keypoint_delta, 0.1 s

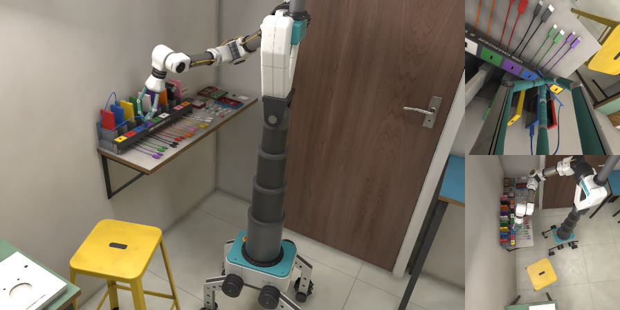R -349 781 1566, -32 95 -5, -42 -18 -89, 0, tips 0 -1 199, 5 4 201, -5 4 201. Base. Camera 1737, 2 52 85, 100 -4 0

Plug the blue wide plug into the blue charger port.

R515501461549507553481500507t500521490i471481483m531481483 B500500500
